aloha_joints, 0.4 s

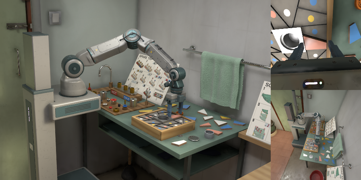R joints 18 63 -53 84 54 60 7, 453 -445 73, 0 -1 -100, 100 0 0, 72. Torso joints 507. Base. Camera -771 -1617 717, 60 75 -29, 79 -62 3
[0.306, 1.100, -0.919, 1.471, 0.948, 1.047, 0.128, 0.65, 0.507, 0.000, 0.000, 0.000]

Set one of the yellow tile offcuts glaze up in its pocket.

[0.172, 1.045, -0.933, 1.545, 0.931, 1.035, 0.203, 0.49, 0.506, 0.000, 0.000, 0.000]
